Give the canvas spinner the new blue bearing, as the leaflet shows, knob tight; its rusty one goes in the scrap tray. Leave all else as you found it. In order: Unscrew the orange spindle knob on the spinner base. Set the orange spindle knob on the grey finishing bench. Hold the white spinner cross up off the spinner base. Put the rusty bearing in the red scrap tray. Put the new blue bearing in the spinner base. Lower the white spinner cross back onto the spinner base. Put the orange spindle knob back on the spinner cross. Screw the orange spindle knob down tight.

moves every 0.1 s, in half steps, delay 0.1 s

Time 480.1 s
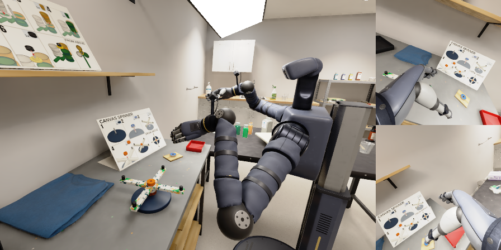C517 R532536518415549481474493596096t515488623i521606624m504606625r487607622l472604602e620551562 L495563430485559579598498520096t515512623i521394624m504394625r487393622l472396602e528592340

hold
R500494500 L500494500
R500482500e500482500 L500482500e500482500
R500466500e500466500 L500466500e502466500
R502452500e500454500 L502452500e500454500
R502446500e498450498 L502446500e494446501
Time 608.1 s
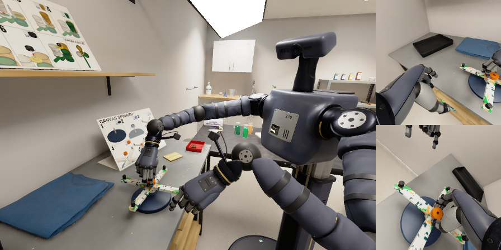C517 R460606402500600500470500405025t515527624i524566625m506567625r490540561l479540555e510552491 L495590355470587540581500559055t515501625i515406625m506456574r490460566l478461560e590587310

R500500500500574500500t501517496i499492498m500491497l500501498
R500500500500574500500t501515496i499493498r500501497l500501498
R500500500500576500500t502514496m500492497l500501498
R500500498498586500500t502513497i499494499m499492498e493494466
R500500498498596500500r499501499l500501499
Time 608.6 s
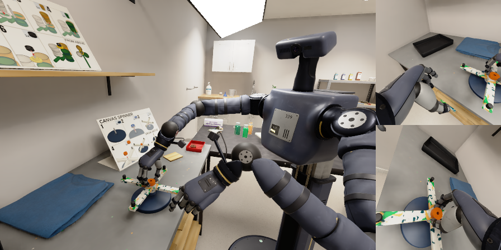C517 R460606402500600500412500453025t514526624i524566625m507567625r491541557l479541552e509547489 L495590355471587540581500559055t515501625i515406625m506456574r490460566l478461560e590587310

R500500498500604500500t503517496i498492498m499491497
R500500498500610498500r499502499
R498500498500612500500t503516496i499493498e501508392
R498500500502612500500t503515496m500492497
R500500500502608498500
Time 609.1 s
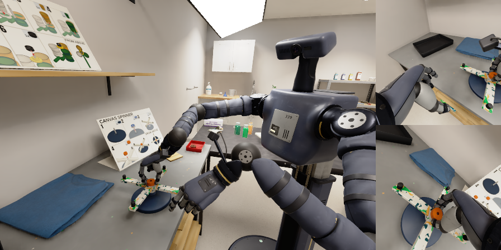C517 R460606402499600499413499548025t514525624i524565625m506567625r490543556l478542551e509550466 L495590355471587540581500559055t515501625i515406625m506456574r490460566l478461560e590587310

R500500498500604498500t503514497i499495499m500493498
R500500498500582500500t501507499i499497499m500497499
R502500500500552500500t501500500i500501500m499500500e520492434
R502500500500504498500t501498500i500502500m500501500
R502500500500450498500t501497500i500503500m500502500
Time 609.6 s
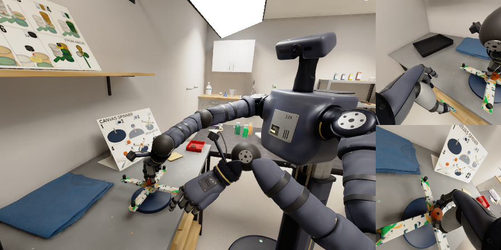C517 R459606401499600500452500588028t514525624i524567626m505569626r490543556l478542551e514550448 L495590354470587540581500559055t515501625i515406625m506456574r490460566l478461560e590586310

R502502500500416498500t500496500i500503500m500503500
R502500502500404500500t500495500i500506500m500505499r500499502l500499502
R502500502500400500500t500497500m501505499r500499504l501498503e481486604
R504500500500398500500m501502500r501497505l501498505
R504500500500398498500r500499506l500499503
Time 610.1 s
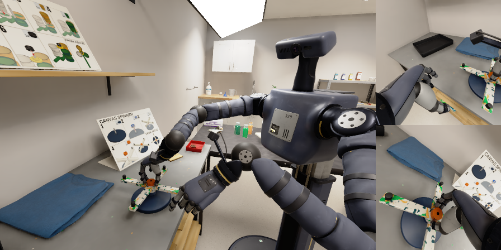C517 R460606402499600500404499530039t514520624i524573626m506574625r490541559l478540553e508549474 L495590355471587540581500559055t515501625i515406625m506456574r490460566l478461560e590587310

R502500502500398498500t501500500e502488588
R500500504500400500500r500501503l500500502
R498498502498406500500r500500502
R498498500498412498500r500500502e506488542
R498498500498420498500l501500502
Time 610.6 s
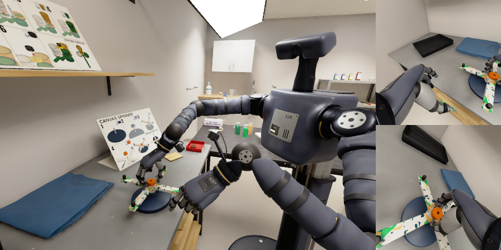C517 R461606402500600501418500442039t515520624i524574626m507574626r490540565l478539557e509546491 L495590355471587540581500559055t515501625i515406625m506456574r490460566l478461560e590587310

R498498500498426500500
R498500502498428500500
R496500502498428498500
R498500500500426498500
R498500500500422500500t500505500i500494500m500494500
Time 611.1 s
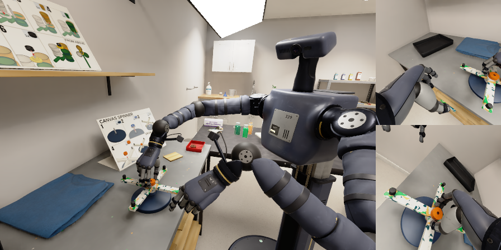C517 R460606402500600500474500403039t515520624i524574626m507574626r490541566l479539559e509551489 L495590355470587540581500559055t515501625i515406625m506456574r490460566l478461560e590587310

R498500500500414502500
R500500500500418502500t500505500i500494500m500494500
R502500500500440500500t500504500i500499500m500499500
R502498502500470500500t500504500
R500498502500502500500t500510498i499494499m500495498r500500499
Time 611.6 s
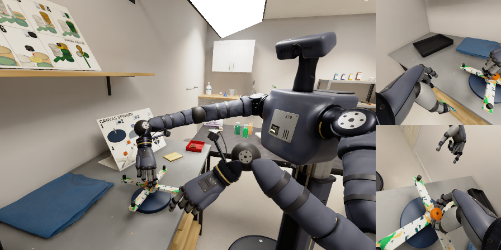C517 R460606402500600500538500408029t516525625i524569626m507569626r490541566l479539559e509553471 L495590354471587540581500559055t515501625i515406625m506456574r490460566l478461560e590587310

R498500500502530500500t501519494i499489497m499489496r500500497l500500498
R498500500502562500500t501516495i499491497m499490496
R500500500500582502500t501517495i499490498m499489497r500500497l501500497
R500500500498584502500t501519495i498490498m500489497r500500497
R500500500498578500500t501521493i498490497m500488496l501501498
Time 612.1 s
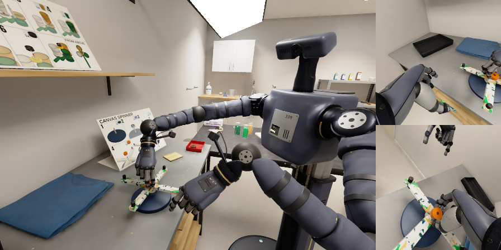C517 R460606402500600501492501400024t515527624i524565625m506567625r490540562l479539556e510553488 L495590355470587540581500559055t515501625i515406625m506456574r490460566l478461560e590587310

R500500500498574500500t502520494m500489496r500500497l500500498e499462534
R500500500500572500500t501517495i499492497m499490496l500500498
R500500500500572500500t501516496i499493498m499491497r500501497l500500498
R502500500500574500500l500501498
R500500500500580500500t501515496r500501498l500501498
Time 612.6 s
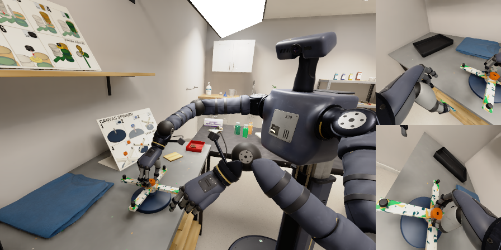C517 R460606402500600500431500427024t515527624i524565625m506567626r490541559l479540553e509546492 L495590354471587540581500559055t515501625i515406625m506456574r490460566l478461560e590587310

R500500500500590500500t502515496r500501498
R500500500500600500500m500491497l500501499e493502438
R500500498500606500500r499501499l500501499
R500500498500612500500r499501499
R500500498500614500500e504508389
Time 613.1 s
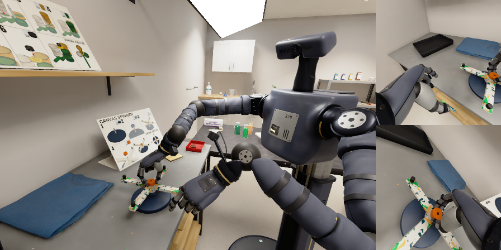C517 R460606402500600500400500507025t515527624i524565625m506567626r490542556l478542551e508548475 L495590355470587540581500559055t515501625i515406625m506456574r490460566l478461560e590587310

R500500498500610500500
R500500498500604500500
R500500498500596498500t501511498i499495499m500493498
R500500500500572498500t501504499i500498499m500498499
R502500500500544498500t501499500i500501500m500501500
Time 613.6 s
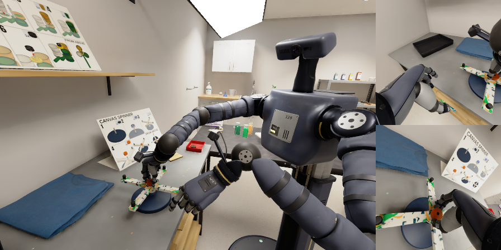C517 R459606402499600500451500587025t514526624i524565625m506567626r490543556l478542551e514551448 L495590355471587540581500559055t515501625i515406625m506456574r490460566l478461560e590587310

R502500498500520498500t501498500i500503500m500502500
Rt501497500i500504500m500503500
R504500500t501496500i500504500m500503500
Rt500496500i500505500m500505499r500500503l500498504
Rt500497500i500504500m500503499r500499504l500499503
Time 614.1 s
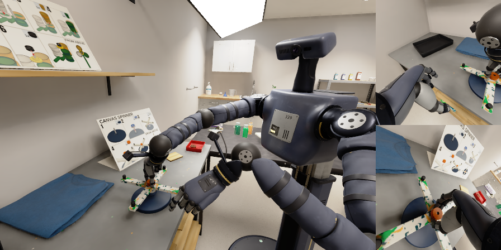C517 R460606402500600500459500591034t515522624i524570625m506572626r490543556l478542551e515551445 L495590355471587540581500559055t515501625i515406625m506456574r490460566l478461560e590587310

Rr500498507l501498506
R500500500500494500500r500499504l501500503
R498500500500462500500r500501504l500500503e484496546
R500500500500428500500r500500502l500500502
R500500504500408500500r500500502e471490605
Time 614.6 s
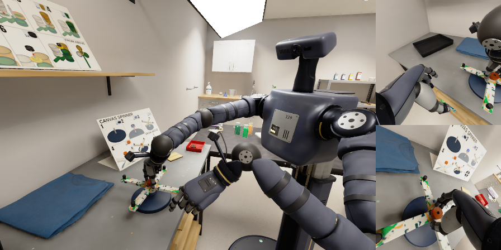C517 R460606401500600500443500582039t515520624i524573625m506574625r490542563l478540557e512550454 L495590354470587540581500559055t515501625i515406625m506456574r490460566l478461560e590587310

R502500504500400500500
R502498502500396500500r500499501l501500501e483482604
R502498500500394500500r500499501
R502498500500394500500
R502500502498396498500r500500501e506494588
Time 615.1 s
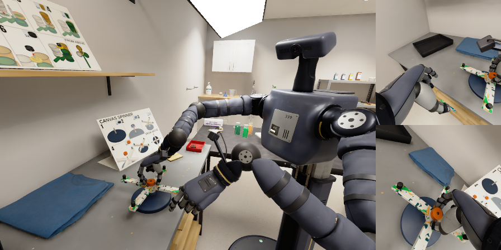C517 R460606402499600501400500491039t515520624i524573625m506574625r490540565l479540559e508547481 L495590354471587540581500559055t515501625i515406625m506456574r490460566l478461560e590587310

R500500502498402498500
R498498502498412500500e504486546
R498498500498418500500l500499500
R496498500498424500500
R496498500498428498500
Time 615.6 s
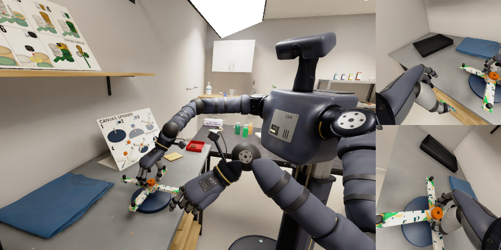C517 R461606402499600501433500425039t515520624i524573625m506574625r490540566l479539559e509545493 L495590355471587540581500559055t515501625i515406625m506456574r490460566l478461560e590587310

R496500502500430498500t500505500i500496500m500496500
R498498500498428500500
R500500500500426500500t500505500i500496500m500496500
R500500500500432500500t500504500i500496500m500496500
R500500500498448500500t500504500i500496500m500496500
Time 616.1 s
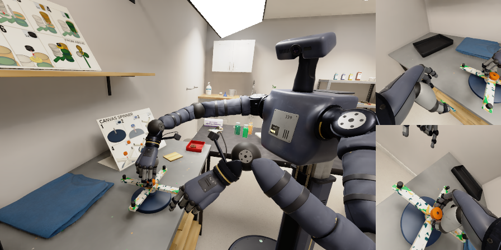C517 R460606402500600500499500400029t515525624i524569625m506569625r490540566l479539559e509552485 L495590355470587540581500559055t515501625i515406625m506456574r490460566l478461560e590587310

R500500500498472500500t500499500i500496500m500496500
R500500500500500500500t500512497i499496499m500496498r500500499
R500500500502528502500t501527491i498490497m500490496r500500497l501501498
R498500502502556502500t503534487i498487495m499487494
R498500500500574500500t502527491i498490497m499489496r500500497l501501497
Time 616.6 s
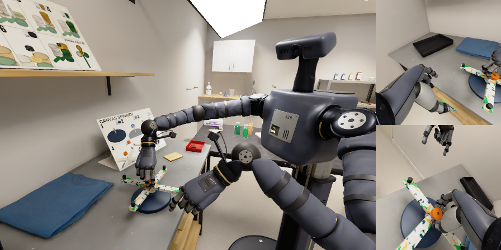C517 R460606402500600501496501400025t515527624i524566625m507567625r490540564l479539558e509552488 L495590355471587540581500559055t515501625i515406625m506456574r490460566l478461560e590587310

R498500498498578500500t503527490i498488496m499487495r500500497
R500500498498576500500l500500498e504496524
R500500498500578500500t504538483i498482494m500481492r500500497l500500498e505520506
R498500498500584500500t505539483i498481494l500500498
R498500498500586500500t505539482i497480493m499479491r500501497l500501498
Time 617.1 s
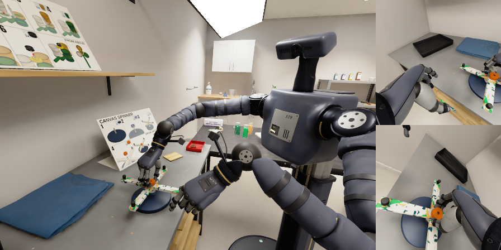C517 R461606402500600500432500427023t515528624i524565625m506567625r490540560l479540555e510552492 L495590355471587540581500559055t515501625i515406625m506456574r490460566l478461560e590587310

R498500500500584500500i497482494r500501497l500501498
R498500500500576500500t505538483m499480492l500501498
R498500500500566500500t505535485i497484494m500482493r500501498l500501498
R498500500500560500500t504528490i497488496m500486495
R498500500502558500500t504524492i498490497m499487495r500501499
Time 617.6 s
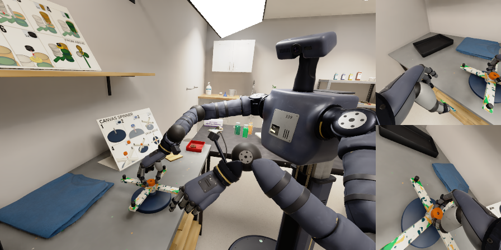C517 R460606401500600499401500488023t514528624i524565625m506567625r490541557l478541551e509554481 L495590354471587540581500559055t515501625i515406625m506456574r490460566l478461560e590587310

R498500500502556500500i498490497r499501499
R500500502500556500500t505527491i498489497m499486495e499496448
R500500502500558500500t507530489i498488496m499485494r500501499
R500500502500556500500t509533487i498486495m499483493e503494444
R500500504500548500500r500501500
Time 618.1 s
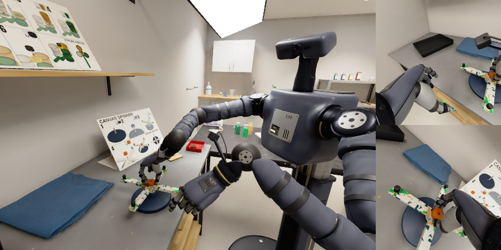C517 R460606401499600500408500540023t510528624i524564625m506568625r490543556l478542551e510554467 L495590354471587540581500559055t515501625i515406625m506456574r490460566l478461560e590587310

R502498504502536500500t512532488i497488496m499482493
R502498504502520498500t513532488
R502500504500508498500
Rt514531488
hold
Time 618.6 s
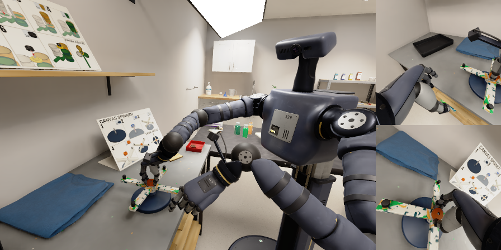C517 R460606401500600500419500558023t509528624i524563625m507568625r490543556l478542551e511554462 L495590354471587540581500559055t515501625i515406625m506456574r490460566l478461560e590587310

R502500504500502500500t515530488i497489496
R502500504500510500500
R502500504500520500500t516530488
R502500504500528498500
R503500506500532498500
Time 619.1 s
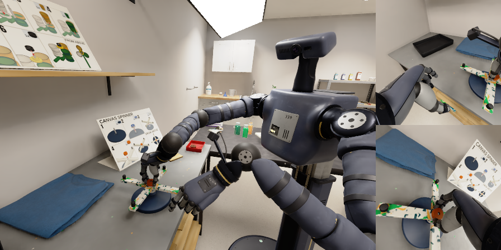C517 R459606401499600500426499567022t511528624i524563624m508569625r490543556l478542551e511554458 L495590354471587540581500559055t515501625i515406625m506456574r490460566l478461560e590587310

R505500506500528498500t516530488m498481492
R505500506500520500500
R507500507500512500500
Rt518531487m497479491
hold
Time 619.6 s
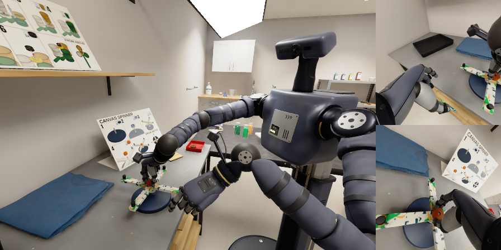C517 R459606401499600500435499576022t511529624i524562624m508570625r490543556l478542551e513554454 L495590354471587540581500559055t515501625i515406625m506456574r490460566l478461560e590587310

hold
Rt511518495i498495498m498488496
Rt501502500i500499500m500499500
Rt500499500i500501500m500501500
R505500506500504498500t500498500i500503500m500502500
Rt501497500i499504500m500503500
Rt501493500i500507500m500506500r500499502l500499501
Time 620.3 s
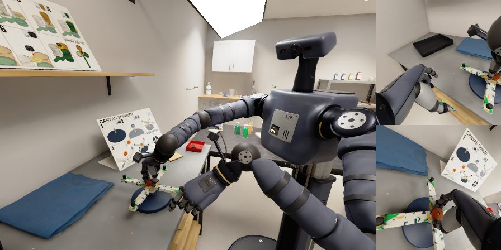C517 R460606401499600500437499578030t511525624i525567625m508573626r490543556l478542551e513554454 L495590355471587540581500559055t515501625i515406625m506456574r490460566l478461560e590587310

Rt503492500i499509500m499505499r500498503l500498504
Rt503495500i499508500m499500499r500498507l500499503
Rt503499500i499504500r500500504l501499505
R500500500m499498500r500500503
R500498500t501492500i500508500m499508500r500500502l500500503
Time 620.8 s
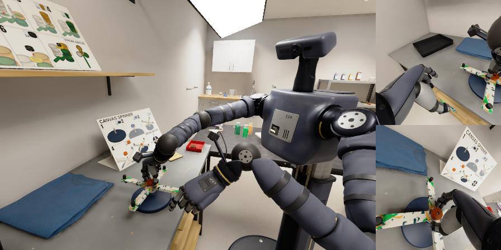C517 R460606402500600500437500578041t514519624i524575625m507575625r490542562l478540557e513555454 L495590355471587540581500559055t515501625i515406625m506456574r490460566l478461560e590587310

R500494500t500483500i500516500m499516500l500500502
R500488500t500479500i500519500m500520500r500500502
R500478500i500514500m500514500r500500502l501500501
R500472500l501500501
R500466500r500499501
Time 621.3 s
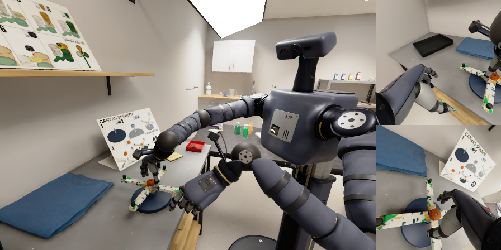C517 R460602401500600500437500578084t515497624i524596625m506596625r490541565l479540559e512553454 L495590355471587540581500559055t515501625i515406625m506456574r490460566l478461560e590587310

R502462504498498502500r500499501e493480515
R503458512494492505500e487480535
R502454520489486507500e483480558
R501448532483480510500
R501444540479476510500
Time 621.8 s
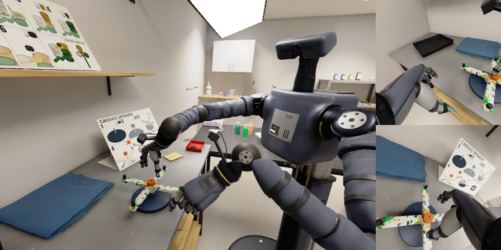C517 R460590405495600492430502571085t515497624i524597625m506596625r490540566l479540559e509548467 L495590354471587540581500559055t515501625i515406625m506456574r490460566l478461560e590587310

R502444548479476512500
R504448550479476512500
R505452552479476512500
R503456554479476512500
R501460558479474512500
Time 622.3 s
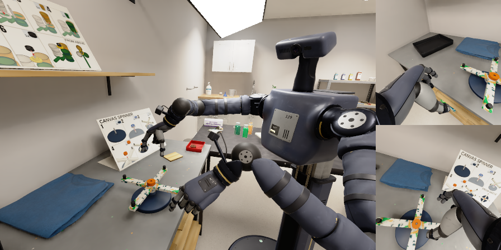C517 R460576418488595470415505552085t515497624i524597625m506596625r490540566l479540559e510547495 L495590355471587540581500559055t515501625i515406625m506456574r490460566l478461560e590587310

R501464558479476512500
R503468556481478512500e539498599
R502474548483480510500
R501480534488486505500
R502490518494492503500
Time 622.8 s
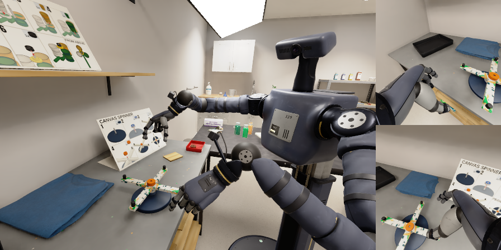C517 R461568431487587453406504534085t515497624i524597625m506597625r490540566l479540559e519547517 L495590355471587540581500559055t515501625i515406625m506456574r490460566l478461560e590587310

R499496506
R500500500498500500500
hold
R500500502500500500500
hold
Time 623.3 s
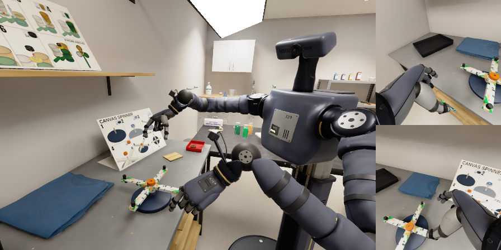C517 R461568431487587452406504533085t515497624i524597625m506597625r490540566l479540559e520547519 L495590355471587540581500559055t515501625i515406625m506456574r490460566l478461560e590587310

hold
hold
hold
hold
hold
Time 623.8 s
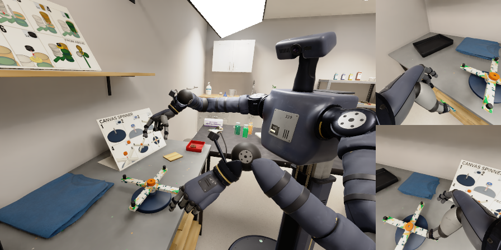C517 R460568431487587452406504533085t515497624i524597625m506597625r490540566l479540559e520547519 L495590355471587540581500559055t515501625i515406625m506456574r490460566l478461560e590587310

hold
hold
hold
hold
hold
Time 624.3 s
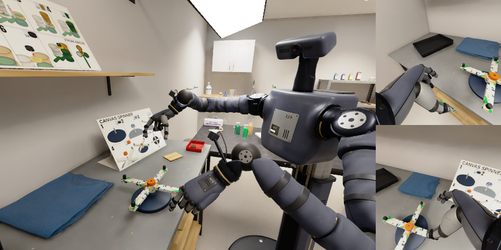C517 R460568431487587452406504533085t515497624i524597625m506597625r490540566l479540559e520547519 L495590355471587540581500559055t515501625i515406625m506456574r490460566l478461560e590587310

done
